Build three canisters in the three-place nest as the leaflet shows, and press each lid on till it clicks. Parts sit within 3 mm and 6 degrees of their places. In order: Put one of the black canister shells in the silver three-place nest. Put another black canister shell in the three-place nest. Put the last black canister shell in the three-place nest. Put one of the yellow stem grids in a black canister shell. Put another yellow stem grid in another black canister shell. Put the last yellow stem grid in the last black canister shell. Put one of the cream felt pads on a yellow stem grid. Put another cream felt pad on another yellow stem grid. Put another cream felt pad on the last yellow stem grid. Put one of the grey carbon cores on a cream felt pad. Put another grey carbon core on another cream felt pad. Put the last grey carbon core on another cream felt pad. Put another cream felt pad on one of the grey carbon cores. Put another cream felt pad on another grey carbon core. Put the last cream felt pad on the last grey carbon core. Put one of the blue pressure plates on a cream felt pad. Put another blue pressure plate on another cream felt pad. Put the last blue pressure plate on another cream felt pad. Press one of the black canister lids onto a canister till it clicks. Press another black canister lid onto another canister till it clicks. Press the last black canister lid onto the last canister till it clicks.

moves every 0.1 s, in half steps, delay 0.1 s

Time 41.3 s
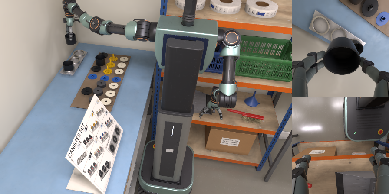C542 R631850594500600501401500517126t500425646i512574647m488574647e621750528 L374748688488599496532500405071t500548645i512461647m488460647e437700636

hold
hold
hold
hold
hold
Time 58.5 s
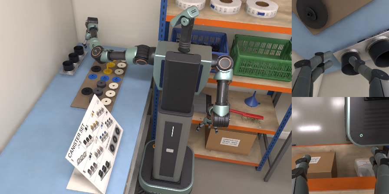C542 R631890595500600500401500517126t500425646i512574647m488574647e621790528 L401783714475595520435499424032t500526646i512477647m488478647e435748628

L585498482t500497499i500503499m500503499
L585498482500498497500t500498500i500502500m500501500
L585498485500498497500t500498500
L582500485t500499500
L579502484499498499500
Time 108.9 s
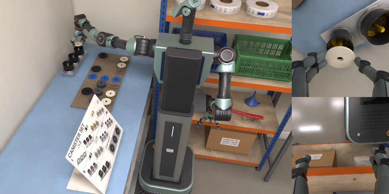C542 R631877595500600500401500517126t500425646i512574647m488574647e621776528 L378780718476595521434500425060t500539645i512461647m488463647e444730646

L501522499
L501516499
L501510496t500499500
Li500501500m500501500
Lt500501500i500499500m500499500
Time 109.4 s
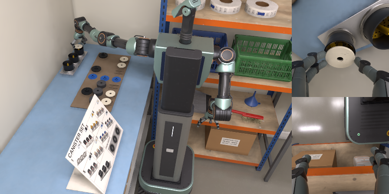C542 R631877595500600500401500517126t500425646i512574647m488574647e621776528 L378785718476595521433500425060t500539645i512461647m488463647e445730647

Lt500502500i500497500m500497500
Lt500504500i500496500m500496500
Lt500505500i500495500m500495500
Lt500506500i500495500m500493500
hold
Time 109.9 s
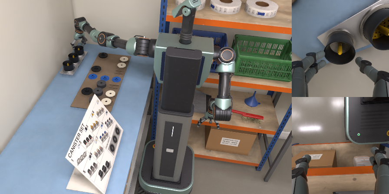C542 R631877595500600500401500517126t500425646i512574647m488574647e621776528 L378785718476595521433500425067t500543645i512458647m488459647e445730647

hold
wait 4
R501500499
L503496497
L504496496
hold
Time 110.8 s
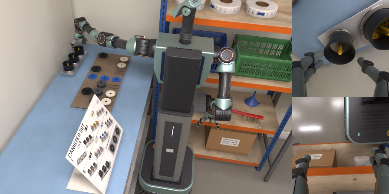C542 R631877595500600500401500517126t500425646i512574647m488574647e621776528 L378785718476595521433500425075t500547645i512455647m488454647e445730647

L501496496
hold
L503496497
L509488495500496500500
L520480489500492500500
L539482482499486499500
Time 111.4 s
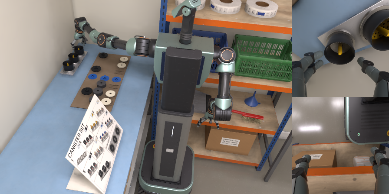C542 R631877595500600500401500517126t500425646i512574647m488574647e621776528 L378785718476595521434500425075t500547645i512455647m488454647e444732645

L554488476499480496500
L571492470499472496500
L584494463497468494500
L594496459496464493500
L596498458497464491500
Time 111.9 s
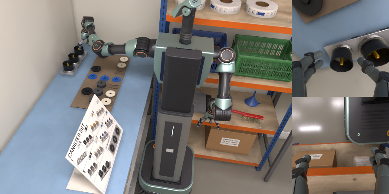C542 R631877595500600500401500517126t500425646i512574647m488574647e621776528 L393782711474596514451500413076t500547645i512455647m488454647e437739630

L597500459499462493500
L594500459499462493500
L593502461499464490500
L593502461499464490500
L593504461500462492500
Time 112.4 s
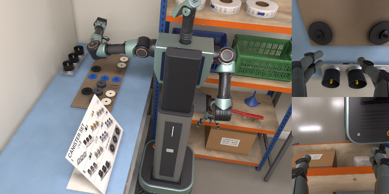C542 R631877595500600500401500517126t500425646i512574647m488574647e621776528 L418783701477597505482500402076t500547645i512455647m488454647e431733619

L593506461499462493500
L590506461500464492500
L591508462500464492500
L591510462502464493500
L593514464502464493500
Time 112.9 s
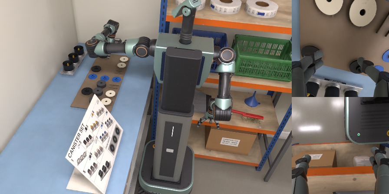C542 R631877595500600501401500517126t500425646i512574647m488574647e621776528 L443785691482598497515500401076t500547645i512455647m488454647e429730616

L586518462502466493500
L573520469501470496500
L554522476501478496500
L536522485501486496500
L519516490
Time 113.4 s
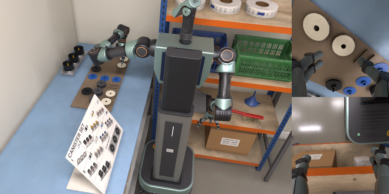C542 R631877595500600501401500517126t500425646i512574647m488574647e621776528 L462790683487599495540501409076t500547645i512455647m488454647e433743616

L510506496500498500500
hold
hold
hold
hold
L499498499
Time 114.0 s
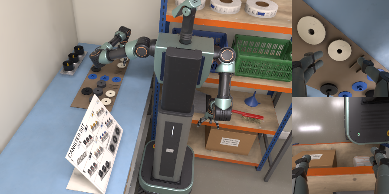C542 R631877595500600501401500517126t500425646i512574647m488574647e621776528 L465793682489599495545501410076t500547645i512455647m488454647e435747615

L500500500
L500500500
hold
hold
hold
L501510499
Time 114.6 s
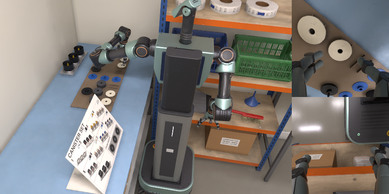C542 R631877595500600501401500517126t500425646i512574647m488574647e621776528 L465793682489599495544501410076t500547645i512455647m488454647e435747615

L504524499499500499500t500495500i500504500m500504500
L504532499t500494500i500505500
L501534499i500505500m500504500
L501528499t500495500i500505500m500505500
L501518499t500495500i500505500m500505500
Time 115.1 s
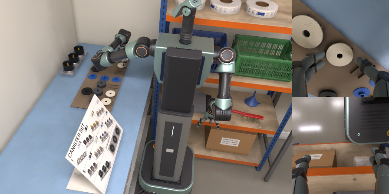C542 R631877595500600501401500517126t500425646i512574647m488574647e621776528 L465800682489599494545500410067t500542645i512458647m488457647e438752614

Lt500495500i500505500m500505500
Lt500500501i500501500m500505500
Lt500498500i500502500m500501500
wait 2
L499486499
L494472503501502501500
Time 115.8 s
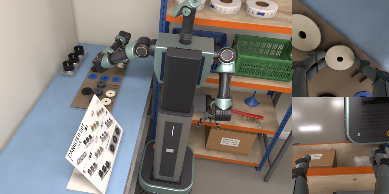C542 R631877595500600501401500517126t500425646i512574647m488574647e621776528 L465802682489599494544500410061t500539646i512461647m488461647e439755614

L477460514501506501500
L457458525500510500500
L434460533500514500500
L419464534500518500500
L409466532500520500500
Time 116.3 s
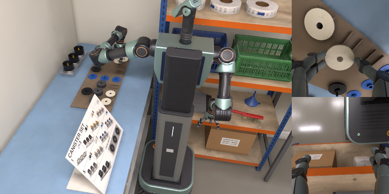C542 R631877595500600501401500517126t500425646i512574647m488574647e621776528 L457794687488599495538500408061t500539646i512461647m488461647e434743616

L405468531500522500500
L405472528500522500500
L402476522501522501500
L401478518501522501500
L398478512501522501500
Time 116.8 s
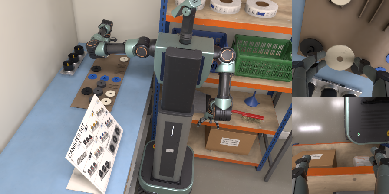C542 R631877595500600501401500517126t500425646i512574647m488574647e621776528 L431786694489599497520500402061t500539646i512461647m488461647e429729617

L397478508501524501500
L395478504501524501500
L397482500501522501500
L398486495500522503500
L400488488500522503500
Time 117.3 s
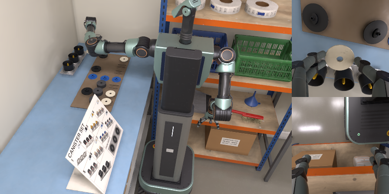C542 R631877595500600501401500517126t500425646i512574647m488574647e621776528 L403781696489599501499501400061t500539646i512461647m488461647e430728619

L404488484499522501500
L410490481500520503500
L425494480500518503500
L444498482500512503500
L462502487500508503500
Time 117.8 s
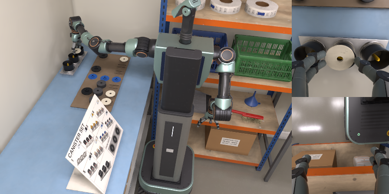C542 R631877595500600501401500517126t500425646i512574647m488574647e621776528 L378779692489599503480500402061t500539646i512461647m488461647e434730629

L482502493
hold
L500496497
hold
hold
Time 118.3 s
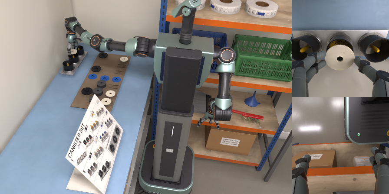C542 R631877595500600501401500517126t500425646i512574647m488574647e621776528 L373780691488599503477500403061t500539646i512461647m488461647e435729632

hold
hold
L503496497
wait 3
L503506500
L503516500
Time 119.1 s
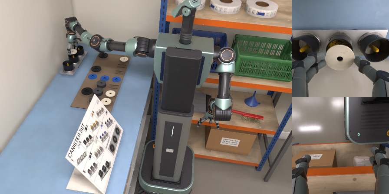C542 R631877595500600501401500517126t500425646i512574647m488574647e621776528 L373780690488599503477500403061t500539646i512461647m488461647e435729632

L503522500
L501522499
L501518499
L501512499
Lt500499500i500501500
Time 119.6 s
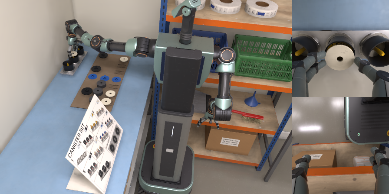C542 R631877595500600501401500517126t500425646i512574647m488574647e621776528 L373785691488599503477500403061t500539646i512461647m488461647e436731633

Lt500501500i500499500m500499500
Lt500502500i500498500m500497500
Lt500504500i500496500m500496500
Lt500505500i500495500m500495500
Lt500506500i500494500m500495500
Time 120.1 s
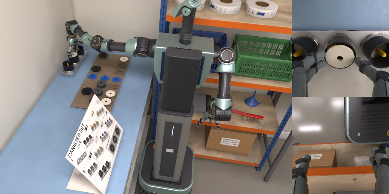C542 R631877595500600501401500517126t500425646i512574647m488574647e621776528 L373786691488599503477500403064t500540646i512460647m488460647e436731633

Lt500505500i500496500
hold
hold
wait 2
R501496499 L503494497
R501486499e500488500 L503484497e501486501
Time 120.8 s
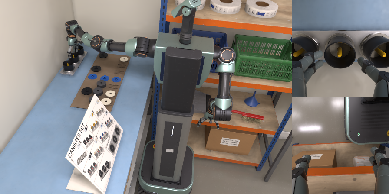C542 R631877595500600501401500517126t500425646i512574647m488574647e621776528 L373786691488599503477500403076t500547646i512454647m488454647e436731633

R501472499e499472501 L503470497e501470504
R500460500e499460501 L503456497e503458503
R500450500e499456499 L503446497500502500500e500454500
R501446499e499454496 L503442497e500452500
R501448499e500454497 L503446497500500500500e500454500
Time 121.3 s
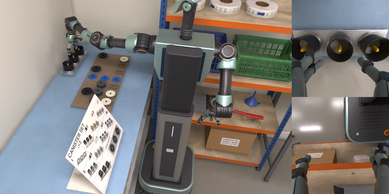C542 R631869595500600501401500517126t500425646i512574647m488574647e621769528 L373778691488599503477500403076t500547646i512454647m488454647e436723633

R501456499e500456500 L503454497e501456501
R501458499e499456501 L501456499e501456501
R501456499e500456500 L501454499e501456501
R501458499e500458500 L503456497e501458501
R500458497e499458499 L503456497e500458500
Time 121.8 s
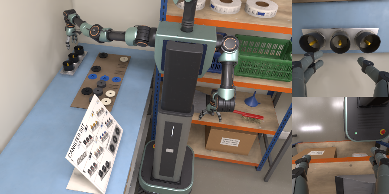C542 R631857595500600501401500517126t500425646i512574647m488574647e621757527 L373767691488599503477500403076t500547646i512454647m488454647e436711633

R501458499e499458501 L503456497e500458500
R501460499e499458501 L501456499e500458500
R501466499e499460504 L501462499e501460501
R501478499e497470506 L503476497e501470501
hold
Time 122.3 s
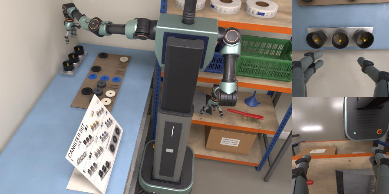C542 R631846595500600500401500517126t500425646i512574647m488574647e621746528 L373755691488599503477500403076t500547646i512454647m488454647e436700633

hold
hold
hold
hold
L514500503
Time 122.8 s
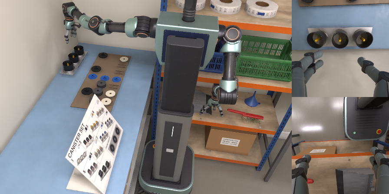C542 R631845595500600500401500517126t500425646i512574647m488574647e621744528 L373754691488599503477500403076t500547646i512454647m488454647e436699633

L530508510
L548518512
L563526514
L579534513
L593540510
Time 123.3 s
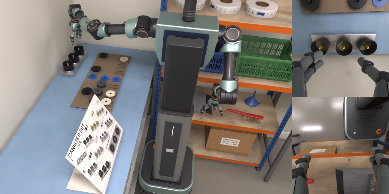C542 R631844595500600500401500517126t500425646i512574647m488574647e621744528 L383759694488599502477499403076t500547646i512454647m488454647e434702627

L598542503
L599544499
L599546491
L598546483
L598546475
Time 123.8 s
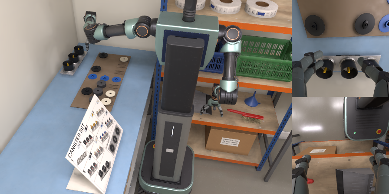C542 R631844595500600500401500517126t500425646i512574647m488574647e621744528 L409772694487599503477499403076t500547646i512454647m488454647e431703616

L595546469
L593544464
L586542459
L577538456
L564532457
